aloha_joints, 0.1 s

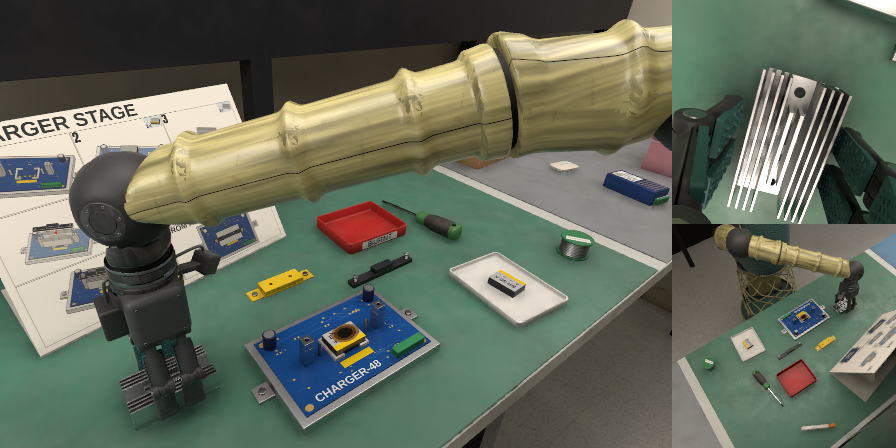R joints 125 2 61 83 -50 -72 -38, 723 205 31, 0 1 -100, -97 -23 0, 66. Torso joints 469. Base. Camera 341 163 440, 79 -34 -51, -38 -92 3
[2.187, 0.036, 1.073, 1.456, -0.866, -1.256, -0.663, 0.59, 0.469, 0.000, 0.000, 0.000]

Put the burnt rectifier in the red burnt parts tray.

[2.200, 0.052, 1.095, 1.452, -0.864, -1.289, -0.666, 0.59, 0.470, 0.000, 0.000, 0.000]
